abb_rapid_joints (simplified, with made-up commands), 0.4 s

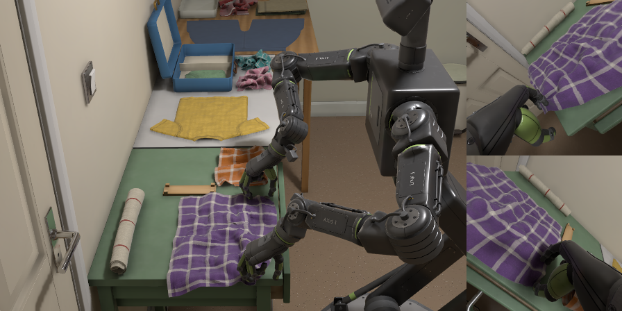R joints 77 31 -105 123 32 -81 97, 403 -59 807, -3 0 -100, 100 8 -3, 45, tips 15 17 124, 24 77 125, 6 77 125, -10 40 66, -21 39 60. L joints 54 78 -82 126 37 -52 61, 398 303 804, -4 1 -100, -100 8 4, 45, tips 15 -16 124, 24 -77 125, 6 -77 125, -10 -40 66, -22 -39 60. Torso joints 385. Base. Camera 398 1498 1828, 4 -87 -50, -100 -3 -3
T_ROB_R: MoveAbsJ [76.7,31.3,-105.3,122.6,32.2,-80.6,97.5], v10, fine, tool0;
T_ROB_R: g_MoveTo 45.1;
T_ROB_R: Set_thumb [14.9,16.7,124.4];
T_ROB_R: Set_index [23.6,76.7,125.1];
T_ROB_R: Set_middle [6.2,76.9,125.3];
T_ROB_R: Set_ring [-9.9,39.9,66.2];
T_ROB_R: Set_little [-20.9,38.7,59.7];
T_ROB_L: MoveAbsJ [54.3,78.3,-81.5,125.8,36.8,-51.9,60.5], v10, fine, tool0;
T_ROB_L: g_MoveTo 45.5;
T_ROB_L: Set_thumb [15.1,-16.4,124.3];
T_ROB_L: Set_index [23.9,-76.7,125.4];
T_ROB_L: Set_middle [6.4,-77.1,125.2];
T_ROB_L: Set_ring [-10.1,-40.2,66.3];
T_ROB_L: Set_little [-21.6,-39.2,60.0];
Set_torso [385.4];
Set_base [0.0,0.0,0.0];

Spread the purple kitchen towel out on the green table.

T_ROB_R: MoveAbsJ [78.7,31.9,-103.2,124.7,35.4,-82.5,96.6], v60, fine, tool0;
T_ROB_R: g_MoveTo 44.9;
T_ROB_R: Set_thumb [14.7,16.1,124.5];
T_ROB_R: Set_index [23.4,76.7,125.9];
T_ROB_R: Set_middle [6.2,76.7,125.2];
T_ROB_R: Set_ring [-9.9,39.8,66.2];
T_ROB_R: Set_little [-20.6,38.6,59.7];
T_ROB_L: MoveAbsJ [56.7,79.8,-79.7,128.0,41.1,-54.3,58.4], v60, fine, tool0;
T_ROB_L: Set_thumb [14.6,-16.1,124.4];
T_ROB_L: Set_index [23.8,-77.0,125.4];
T_ROB_L: Set_middle [6.4,-76.9,125.2];
T_ROB_L: Set_ring [-10.3,-40.3,65.5];
T_ROB_L: Set_little [-21.4,-39.3,60.0];
Set_base [-0.1,0.2,0.0];
